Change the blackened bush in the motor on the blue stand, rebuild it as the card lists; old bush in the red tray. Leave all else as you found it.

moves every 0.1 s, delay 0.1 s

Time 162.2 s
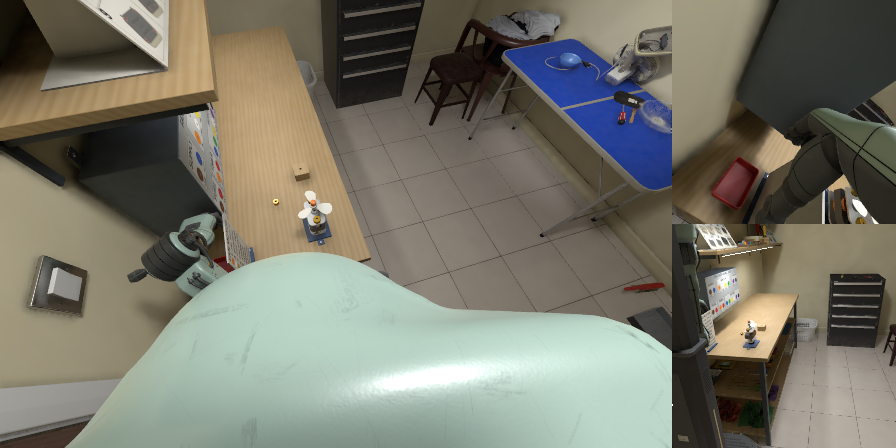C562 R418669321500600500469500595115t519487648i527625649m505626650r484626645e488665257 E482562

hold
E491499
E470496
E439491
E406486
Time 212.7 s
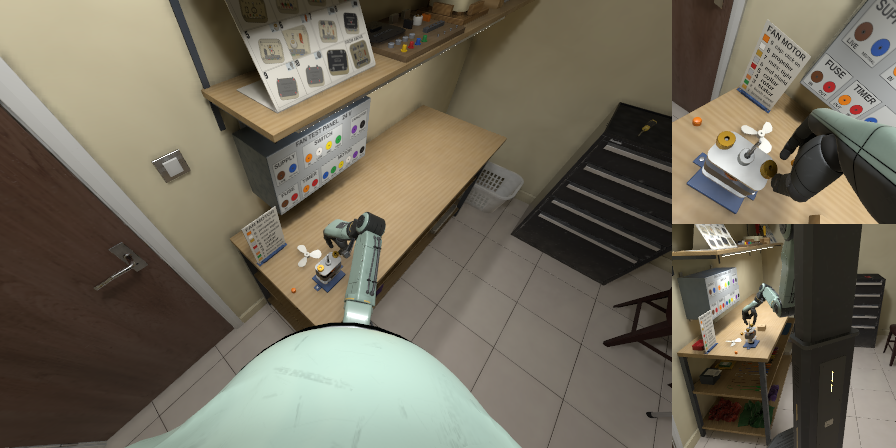C552 R508712383500600500426500567011t519536648i520580650m508552590r487548579e516662282 E505552

R499500494t500496501
R490501498i501495499
R487501495t499497500i501494499
R489500491i501494499
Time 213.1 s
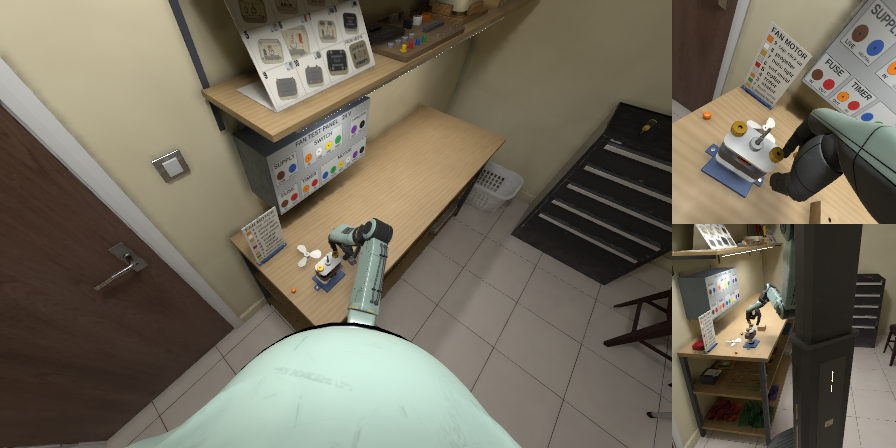C552 R507712381500600500426500567016t520533649i520584651m508552590r487548579e514663280 E505552

R492500488i501494499
R497500487i501492498
R499501490i501491498
R490501505i501490498
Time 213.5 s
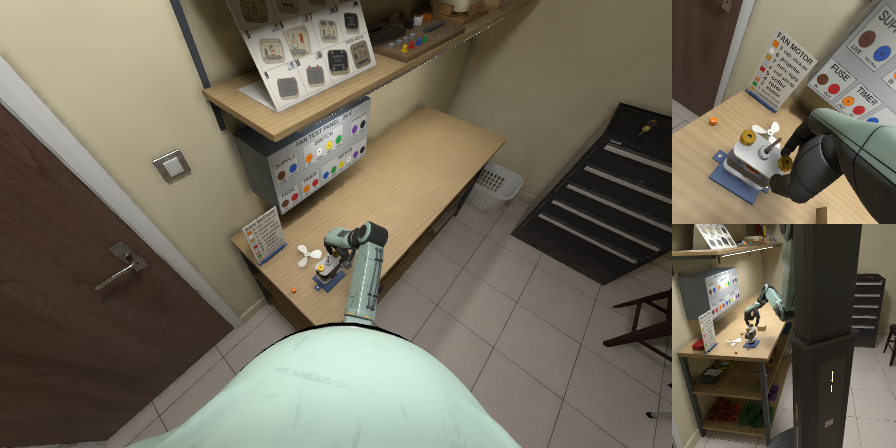C552 R505712377500600500426500567018t519532648i520585651m508552590r487548579e513664276 E505552

R481500519i501490498
R489500517i500497499
R502500507i499503501
R508500505i499505502
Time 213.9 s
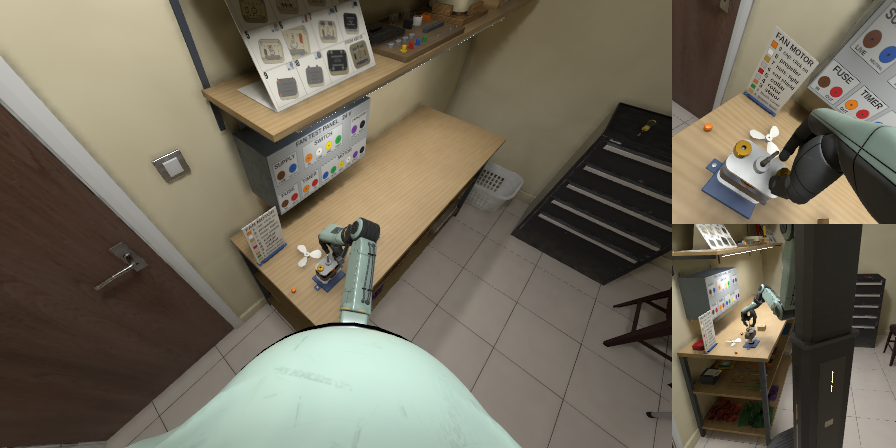C552 R500712382500600499426501567016t522529649i521575649m508552590r487548579e513663281 E505552

R509500507t497504500i499504501
R507500510t497505499
R504500512t496505500
R499500512t496506499
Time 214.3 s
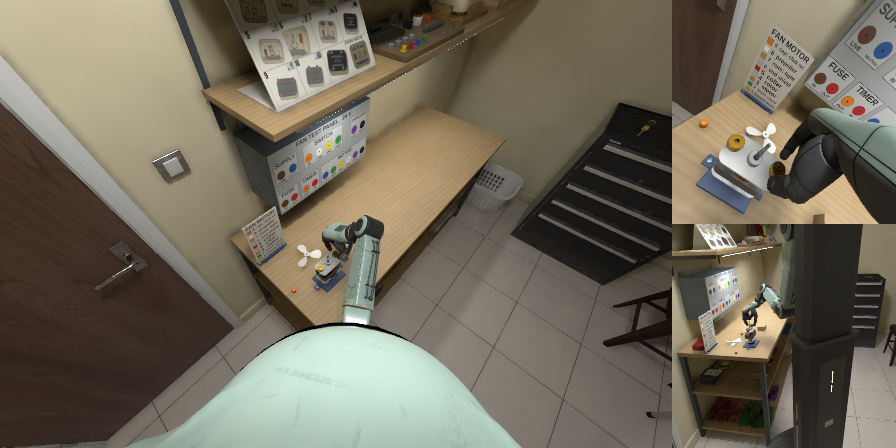C552 R503712385500600499426500567019t521528649i520580650m508552590r487548579e514661285 E505552

R499500508t498507499
R513500491
R526500476t501506499
R516499481t502500500
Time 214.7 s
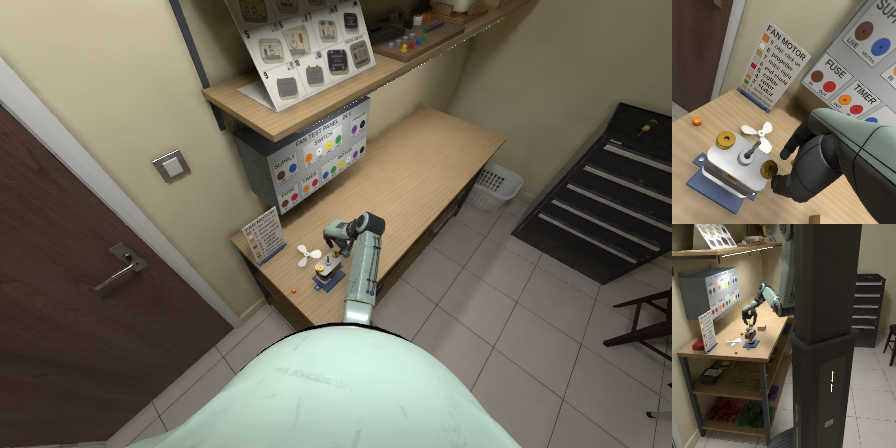C552 R508712383500600500426500567013t517534648i520580650m508552590r487548579e516662282 E505552

R499499494t502497500
R489501498
R486501496i501495499
R488500491i501495499
